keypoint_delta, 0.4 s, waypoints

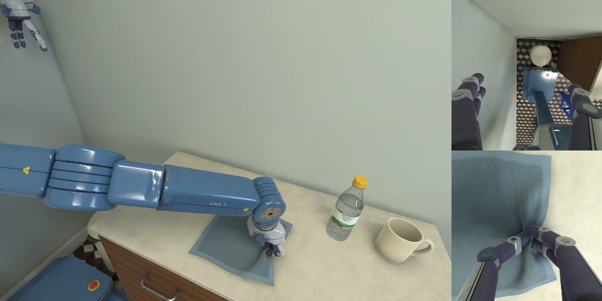R 127 560 366, 17 97 17, 87 -6 -49, 0, tips 0 -5 145, 12 8 148, -12 13 144. L -750 149 936, 0 100 0, 91 0 -41, 126, tips 0 75 145, 12 -74 147, -12 -74 147. Camera 1378, 1 55 83, 100 -2 0

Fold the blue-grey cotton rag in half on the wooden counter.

R497488517498504470498502470t500524485i500476487m500488496 L501500500500500500500500500
